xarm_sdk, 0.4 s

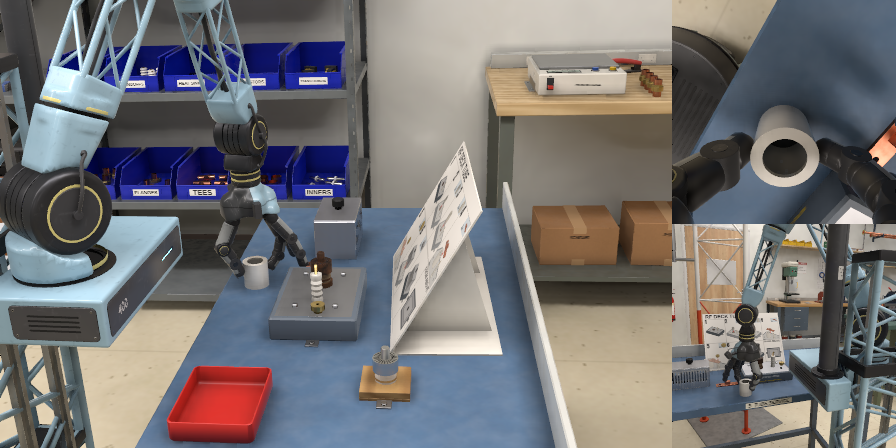R 273 375 849, 2 1 -100, 85 53 2, 47, tips 0 -36 176, 30 97 176, 0 34 178, -30 94 177. Camera 684 -1120 1520, -15 92 -36, 99 14 -4
arm.set_servo_cartesian([272.9, 374.6, 848.7, 178.6, -0.1, 121.8])
arm.set_gripper_position(260)
arm.move_thumb(0.0, -35.8, 175.8)
arm.move_index(30.3, 96.9, 175.9)
arm.move_middle(0.0, 34.2, 177.8)
arm.move_ring(-30.3, 94.4, 176.7)

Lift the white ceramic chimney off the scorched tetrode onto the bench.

arm.set_servo_cartesian([274.5, 373.7, 876.5, 178.6, -0.1, 121.8])
arm.set_gripper_position(278)
arm.move_thumb(0.0, -38.0, 175.9)
arm.move_index(30.3, 97.3, 175.7)
arm.move_middle(0.0, 35.2, 177.8)
arm.move_ring(-30.3, 94.3, 176.7)
